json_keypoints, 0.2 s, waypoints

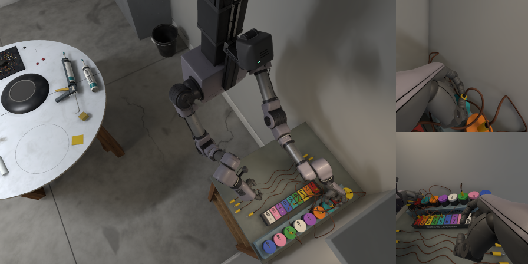R 562 -146 204, 9 71 -70, 96 -24 -12, 9, tips 16 30 108, 22 63 110, 5 43 75, -11 40 66, -27 37 60. L 834 118 141, 56 -51 -65, -59 -80 12, 0, tips 14 -36 108, 22 -56 110, 5 -45 62, -12 -43 56, -28 -40 51. Base. Camera 568 -483 1367, -32 21 -92, 56 83 -1
{"right": {"points": [550.7, -231.3, 287.7, 547.9, -142.9, 205.4, 575.6, -149.7, 202.1], "thumb": [15.7, 29.6, 108.4], "index": [22.4, 63.2, 109.5], "middle": [5.0, 43.4, 74.6], "ring": [-11.3, 39.8, 65.8], "little": [-27.0, 37.5, 59.7]}, "left": {"points": [766.6, 179.2, 219.0, 827.9, 109.7, 142.1, 839.7, 125.6, 139.7], "thumb": [14.5, -35.7, 108.2], "index": [21.7, -56.5, 109.6], "middle": [5.0, -44.6, 62.4], "ring": [-11.8, -43.3, 55.9], "little": [-27.8, -40.2, 50.7]}, "base": [0.0, 0.0, 0.000]}

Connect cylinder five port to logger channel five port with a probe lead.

{"right": {"points": [550.9, -231.6, 287.5, 548.5, -142.8, 205.6, 576.1, -149.9, 202.0], "thumb": [16.0, 28.3, 108.4], "index": [22.7, 63.5, 109.1], "middle": [5.0, 43.6, 73.9], "ring": [-11.5, 40.3, 65.6], "little": [-27.0, 37.1, 59.8]}, "left": {"points": [765.8, 180.4, 215.3, 827.8, 110.2, 139.6, 839.7, 126.3, 137.2], "thumb": [16.6, -45.1, 103.8], "index": [20.7, -48.9, 105.0], "middle": [5.0, -44.6, 63.3], "ring": [-11.6, -43.6, 56.1], "little": [-27.5, -39.9, 51.2]}, "base": [0.5, 0.0, 0.000]}
